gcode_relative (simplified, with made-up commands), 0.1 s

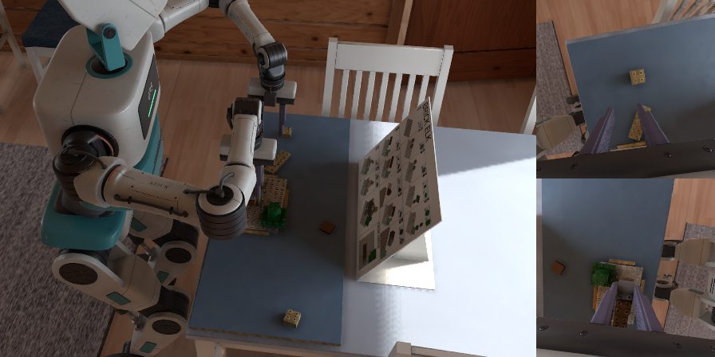R 370 -50 134, 0 0 -100, -99 12 0, 30. L 419 235 85, 0 0 -100, 99 -12 0, 45. Base. Camera 438 -1028 1224, -1 68 -73, 100 3 1

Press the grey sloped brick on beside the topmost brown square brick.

T1 G91 G1 X-0.5 Y0.9 Z-2.0 A0.0 B0.0 C0.0 S0.5
